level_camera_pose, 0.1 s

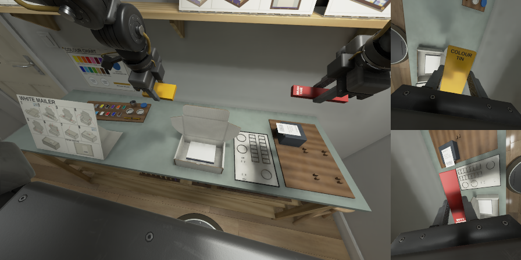R 338 207 303, 10 89 44, -20 45 -87, 30. L -125 256 391, 9 91 41, 19 -42 89, 54. Base. Head 13 50. Camera 647, 0 77 64, 100 0 0
R584552326510589544480545413030 L469564348509591541519458589054 B500500500 E500500

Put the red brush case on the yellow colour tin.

R585552326510589544480545413001 L476580342507594534519465592045 E499500
